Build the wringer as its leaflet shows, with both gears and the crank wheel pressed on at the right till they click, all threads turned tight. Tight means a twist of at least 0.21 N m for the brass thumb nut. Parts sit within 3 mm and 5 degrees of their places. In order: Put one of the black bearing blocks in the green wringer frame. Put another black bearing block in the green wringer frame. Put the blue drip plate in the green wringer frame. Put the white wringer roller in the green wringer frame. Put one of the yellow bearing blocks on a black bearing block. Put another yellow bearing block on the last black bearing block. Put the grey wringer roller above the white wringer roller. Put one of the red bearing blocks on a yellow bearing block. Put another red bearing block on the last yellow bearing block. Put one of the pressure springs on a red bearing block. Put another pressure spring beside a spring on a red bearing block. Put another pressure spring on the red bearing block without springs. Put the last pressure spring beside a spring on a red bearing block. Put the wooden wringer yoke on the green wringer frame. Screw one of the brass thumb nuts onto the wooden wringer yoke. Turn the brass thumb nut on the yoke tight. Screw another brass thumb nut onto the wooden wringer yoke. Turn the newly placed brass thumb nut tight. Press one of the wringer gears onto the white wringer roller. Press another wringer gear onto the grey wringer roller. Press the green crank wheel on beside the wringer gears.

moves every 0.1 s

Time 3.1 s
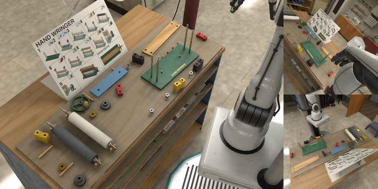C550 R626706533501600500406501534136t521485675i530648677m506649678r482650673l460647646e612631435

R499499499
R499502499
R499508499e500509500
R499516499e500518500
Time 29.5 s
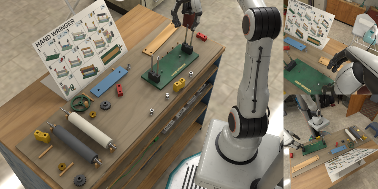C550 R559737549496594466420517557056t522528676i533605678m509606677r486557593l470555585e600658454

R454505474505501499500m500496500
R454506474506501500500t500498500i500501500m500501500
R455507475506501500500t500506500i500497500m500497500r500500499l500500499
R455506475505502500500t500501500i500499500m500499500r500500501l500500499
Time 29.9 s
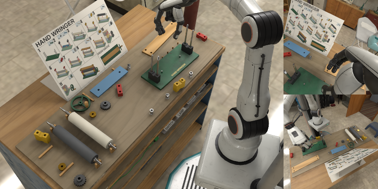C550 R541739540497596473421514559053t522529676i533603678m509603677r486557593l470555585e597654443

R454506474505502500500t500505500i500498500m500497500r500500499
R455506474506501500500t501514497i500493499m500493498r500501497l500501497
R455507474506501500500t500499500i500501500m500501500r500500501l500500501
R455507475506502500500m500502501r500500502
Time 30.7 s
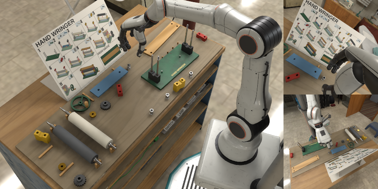C550 R500746520499599489424507564049t522531676i533602678m509602678r486557594l469555585e592652433

R458516476505501500500
R460520478505501500500
R464523480505501501500
R467524482504501501500
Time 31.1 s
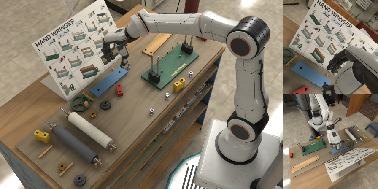C550 R480755510501600497425502566049t522531676i533602678m509602678r486557594l470555585e584654434

R474522485503501501500
R481517489502500501500
R491510494
R498503499
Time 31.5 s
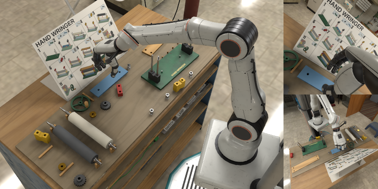C550 R471763506501600500425500567049t522531676i533602678m509602678r486557594l470555585e578656436

hold
hold
hold
hold
R502499501
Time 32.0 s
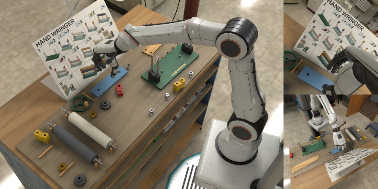C550 R471763506500600500425500567049t522531676i533602678m509602678r486557594l470555585e578656436

hold
hold
hold
R500508498
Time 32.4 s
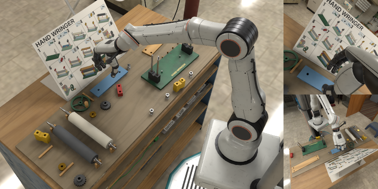C550 R471763506500600500425500567049t522531676i533602678m509602678r486557594l470555585e578656436

R498517497
R497525496
R497526495501501500500
R499522496
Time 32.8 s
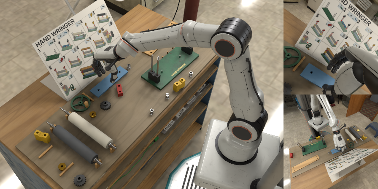C550 R470773504501600501426500567049t522531676i533602678m509602678r486557594l470555585e574658438

R500514498
R501509499
R501508499
R501505500
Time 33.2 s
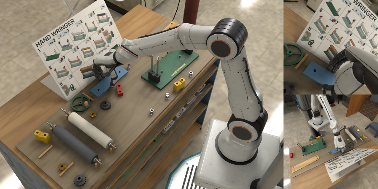C550 R469778504500600501426500567049t522531676i533602678m509602678r486557594l470555585e571659439

hold
hold
Ri500496501
hold
Ri500496500
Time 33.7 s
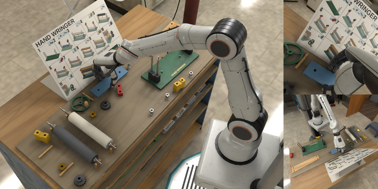C550 R469779504500600501426499567049t522531676i533600679m509602678r486557594l470555585e571659439

Rt500506499i500499499m500497499r500500499l501500499
Rt500507499i500499499r500500496l501501497
R501499500i500498499m500496499l501500496
R501498500r500500496
Rr500501497l500501497
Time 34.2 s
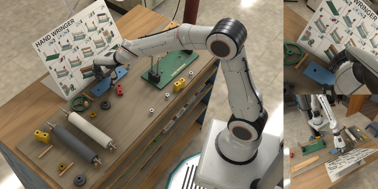C550 R469778504500600501426500567045t522533676i534599678m509600678r486557590l470556581e571659439

Rl500501498
Rt500504500
Ri500499500
hold
Rt500504500i500498500m500497500
Rr499500499
Ri500498500
Rt500505499i500498500m500496499
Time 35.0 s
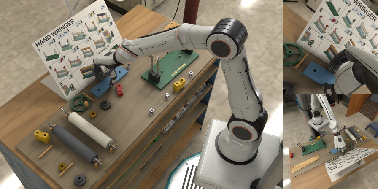C550 R469778504500600501426500567041t522536676i534597678m509599678r486558588l470557579e571659439

R501500500i500498500
Rt500505499
Rt500504500i500498500m500497500
Rt500504500m500496500r500501499l500500499
Rt500505499i500498500m499496499r500501498l500500498
Rt500506499m499495499r500501497l501501498
Rt500507498i499498499l501501498
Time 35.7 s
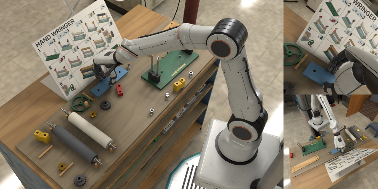C550 R469778504500600501426499567035t521539676i534593678m509597678r486559585l469557577e572659439

Rt501508498m500495498r500501498l501501498
R502498499t501509498i500497499m500494498r500501498
R502492499t501510497r500501498l500500498
R505483503t501511497m500493498r500501498
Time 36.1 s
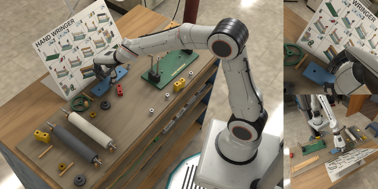C550 R470776504500600501426500567034t521539676i534593677m509597678r486560583l469558575e572659438

R511474508
R521471514499500500500t501513497i499496499m500492497r500501498l500501498
R531474521
R537482526499500501500i499495499r499501498
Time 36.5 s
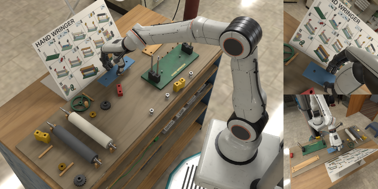C550 R480765511500600500426500567034t521540676i533593677m509597678r486561581l469559573e580655436

R540489528499500501500
R542493528499500500500
R542493528499500500500
R542494528
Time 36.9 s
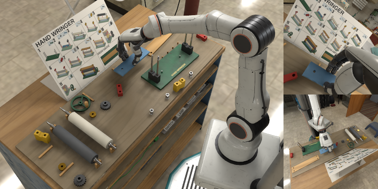C550 R499762523498600499426500567034t521539676i533593677m509597678r485561580l469559573e588653436

R541494529499500500500
R541495529
R542495529
R543496525500501500500
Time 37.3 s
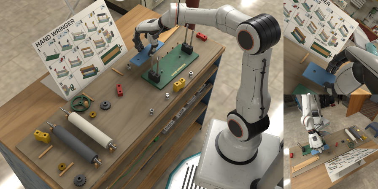C550 R515760535497600498426500567034t521539676i533593677m510597678r485561580l469559573e593653437

R545498519499501500500
R545503506
R542510489
R537515477
